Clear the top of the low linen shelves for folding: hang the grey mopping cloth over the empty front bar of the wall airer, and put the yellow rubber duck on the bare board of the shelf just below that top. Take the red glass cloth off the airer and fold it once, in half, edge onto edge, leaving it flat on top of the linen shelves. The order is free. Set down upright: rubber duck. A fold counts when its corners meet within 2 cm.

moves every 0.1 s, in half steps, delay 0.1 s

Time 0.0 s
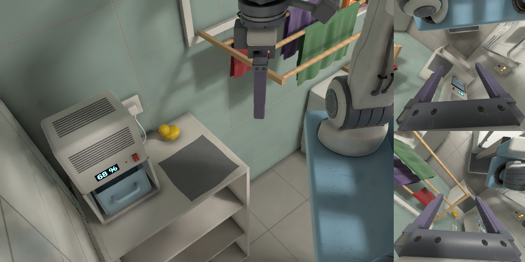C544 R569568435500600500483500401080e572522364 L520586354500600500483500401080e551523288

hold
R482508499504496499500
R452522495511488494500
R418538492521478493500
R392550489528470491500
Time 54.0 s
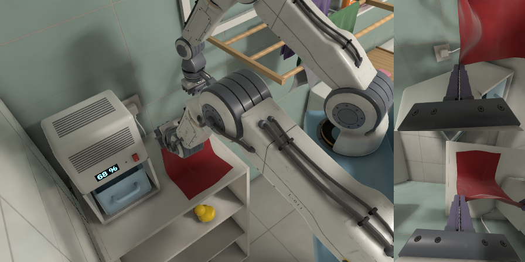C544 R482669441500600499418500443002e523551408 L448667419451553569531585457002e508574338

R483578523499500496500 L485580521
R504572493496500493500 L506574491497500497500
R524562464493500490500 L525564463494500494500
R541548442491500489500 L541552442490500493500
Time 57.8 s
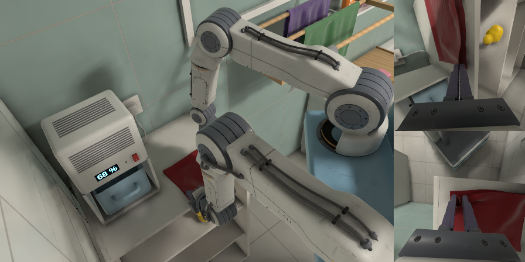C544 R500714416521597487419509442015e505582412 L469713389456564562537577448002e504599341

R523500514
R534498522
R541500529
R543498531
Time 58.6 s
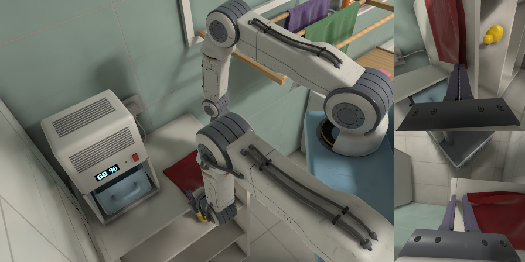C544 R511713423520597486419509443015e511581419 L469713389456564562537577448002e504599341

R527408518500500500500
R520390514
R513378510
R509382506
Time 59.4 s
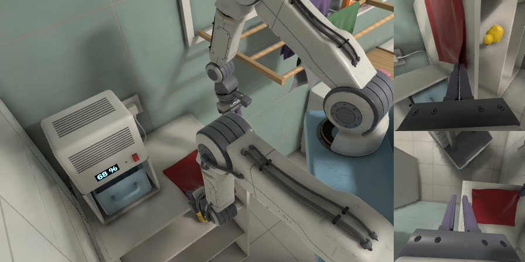C544 R515683426520597487418509443015e524555414 L469713389456564562537577448002e504599341

hold
R500498500
hold
R500500500500500500540 L500498500500500500513
R500500500500500500540 L499496501
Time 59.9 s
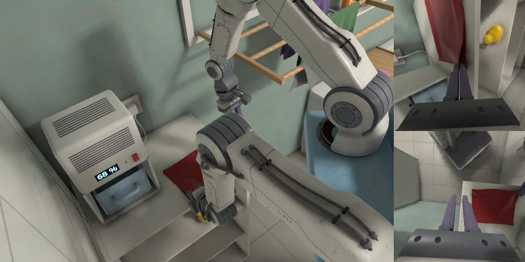C544 R516682426520597486419509443015e525553414 L469713389456564562537577448002e504599341

R500500500500500500540 L497494503
R500500500500500500526 L499494504
L497494506
L499494504
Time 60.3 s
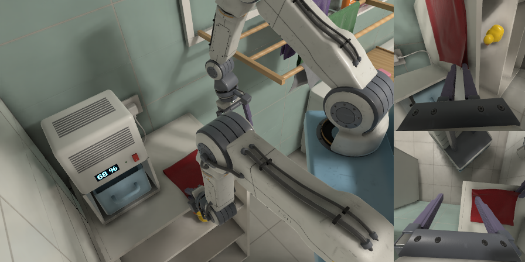C544 R515682426520597486419509443080e525553414 L468712390456564562537577447015e504598341

L497496500
L490496490
L483492477
L481484465
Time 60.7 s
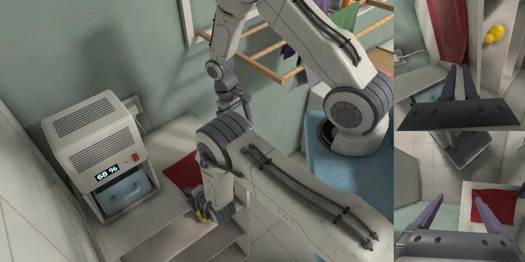C544 R515682426520597486419509443080e525553414 L468711389456564562537577447015e503598341

L486472452
L501458442
L514444438
L528432435
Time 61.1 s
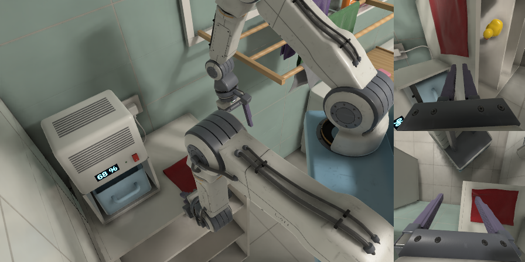C544 R515682426520597486419509443080e525553414 L466706382456564562537577448015e500594337

L538424433
L546418436
L550418440
L548428452
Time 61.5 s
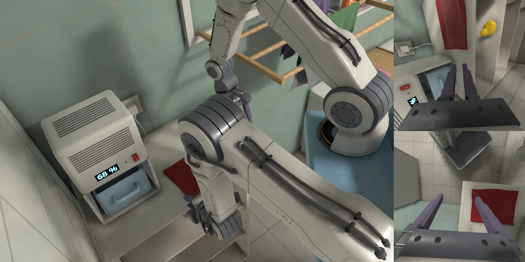C544 R515682426520597486419509443080e525553414 L472694371456564562537577448015e499582333

L538442462
L525464477
hold
hold
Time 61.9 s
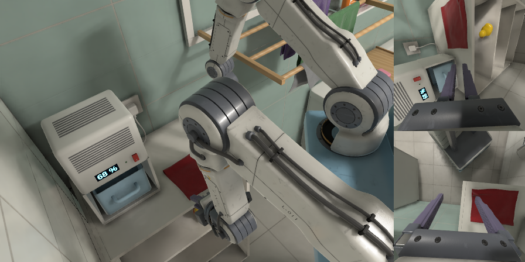C544 R515682426520597486419509443080e525553414 L478685365456564562537577448015e501572330

hold
hold
L500500500500500500540
L500500500500500500540
L500500500500500500540
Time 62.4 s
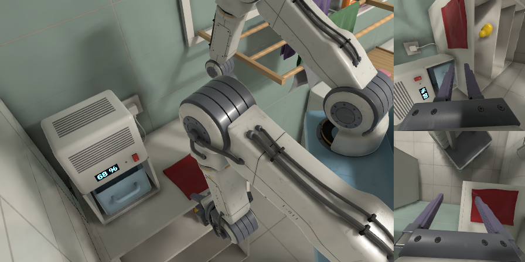C544 R515682426520597486419509443080e525553414 L478685365456564562537577448039e502571330

L500500500500500500527
hold
hold
hold
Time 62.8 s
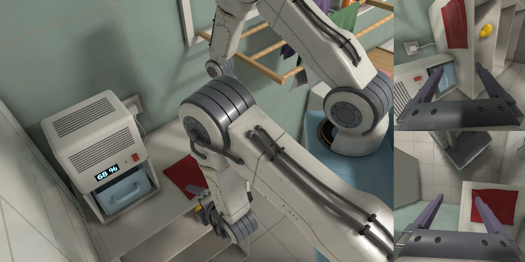C544 R515682426520597486419509443080e525553414 L478685365456564562537577448080e502571330

hold
hold
hold
hold
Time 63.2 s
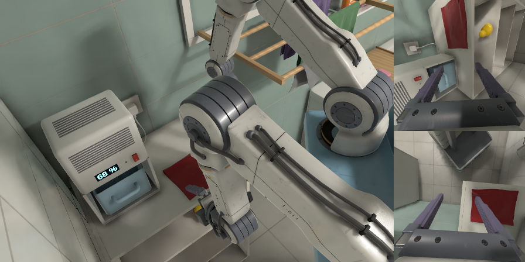C544 R515682426520597486419509443080e525553414 L478685365456564562537577448080e502571330

hold
hold
hold
hold
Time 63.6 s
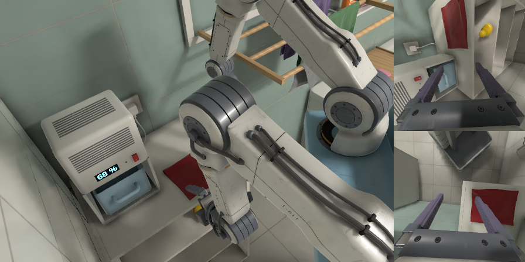C544 R515682426520597486419509443080e525553414 L478685365456564562537577448080e502571330

done
